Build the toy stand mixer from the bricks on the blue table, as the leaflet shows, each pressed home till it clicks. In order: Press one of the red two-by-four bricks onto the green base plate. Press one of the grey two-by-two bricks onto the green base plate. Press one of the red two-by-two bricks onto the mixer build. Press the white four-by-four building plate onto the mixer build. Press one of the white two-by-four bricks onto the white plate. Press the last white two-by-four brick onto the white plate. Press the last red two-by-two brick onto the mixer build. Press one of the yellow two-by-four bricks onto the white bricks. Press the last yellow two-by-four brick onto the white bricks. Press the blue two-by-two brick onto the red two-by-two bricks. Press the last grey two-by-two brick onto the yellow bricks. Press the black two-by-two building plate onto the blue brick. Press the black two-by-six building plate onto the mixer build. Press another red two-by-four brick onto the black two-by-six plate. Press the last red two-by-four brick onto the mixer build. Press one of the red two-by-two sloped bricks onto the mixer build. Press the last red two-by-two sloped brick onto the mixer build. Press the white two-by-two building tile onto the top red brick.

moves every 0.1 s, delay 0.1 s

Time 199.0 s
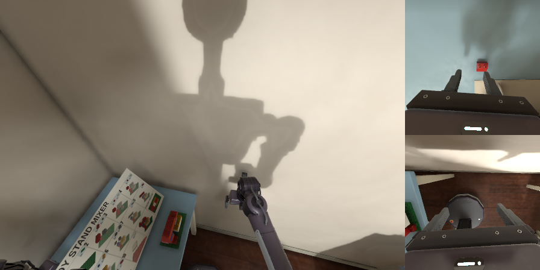C543 R548683317500600500599500489110e561629227 L363703255500600500528500596050e374557247

L504512512500497500500
L501506504
L501501500501500501500
hold
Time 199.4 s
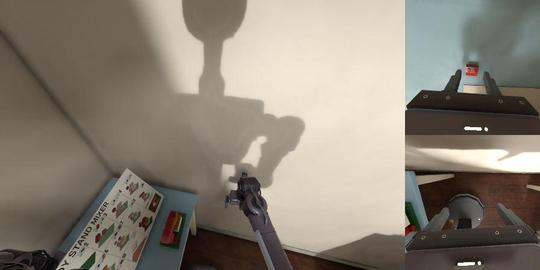C543 R548683317500600500599500489110e561629227 L364709261500600500523500597050e375564250

L501499499
L501501499500500500500
L501507499
L501513499
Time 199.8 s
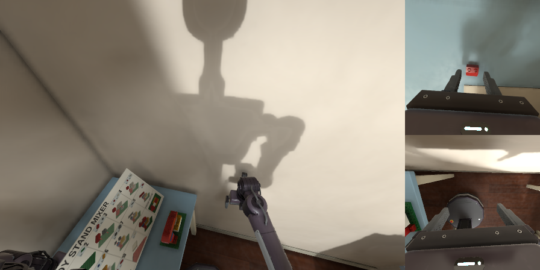C543 R548683317500600500599500489110e561629227 L364709261500600500523500597050e375564250

L502515499
L501513498
L501507499
L501501499500500500500
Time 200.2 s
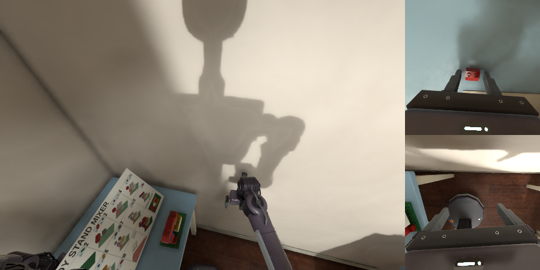C543 R548683317500600500599500489110e561629227 L365715260500600500523500597050e376570252

hold
hold
L501499499500500500469
hold
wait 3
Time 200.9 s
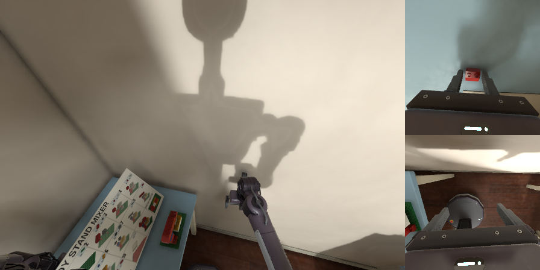C543 R548683317500600500599500489110e561629227 L365715260500600500523500597036e376571252

hold
L500497499
L500487499500499500500
L500476496500498500500
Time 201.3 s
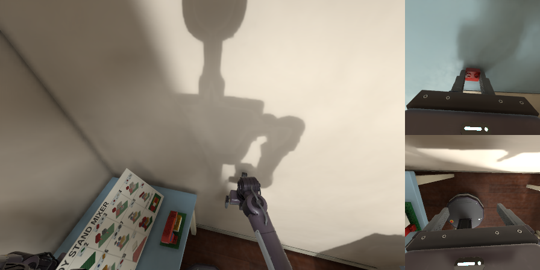C543 R548683317500600500599500489110e561629227 L365714260500600500523500597031e376571252

L498467481500493500500
L496462465500488500500
L497463452500485500500
L504467447500483500500e499468486
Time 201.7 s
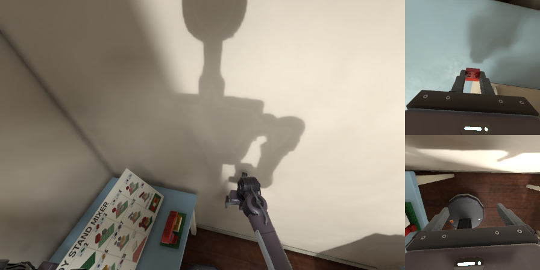C543 R548683317500600500599500489110e561629227 L363700250500600500510500600031e374557247

L519471449500483500500
L536475456501483500500
L549479464500484500500
L556482475500484500500
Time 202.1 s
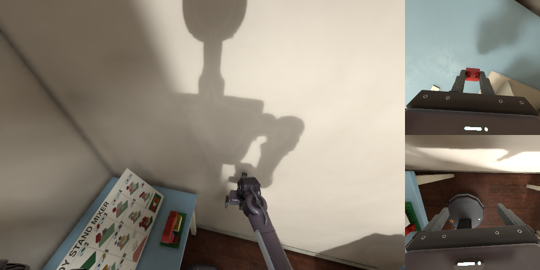C542 R548684317500600500599500489110e561629228 L374688230500600500484500599031e374545243

L560484488500484500500
L562486501500484499500
L561488514500484499500
L558490525500484500500
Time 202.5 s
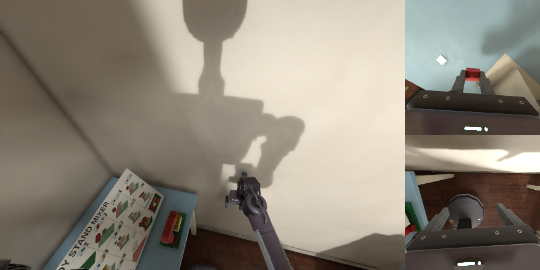C542 R548684318500600500599500489110e560629228 L400681227500600499460501592031e374542242

L554492534500484500500
L549494541500484500500
L544496547500484500500
L541497550500484500500
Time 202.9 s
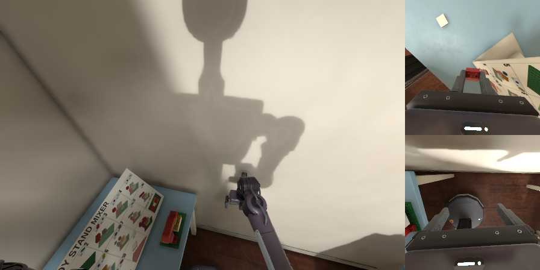C543 R548684317500600500599500489110e560629228 L422678243500600500439500579031e373546243

L538497552500484500500
L536497553500484500500
L535498553500483500500
L535498553499482501500e520542548
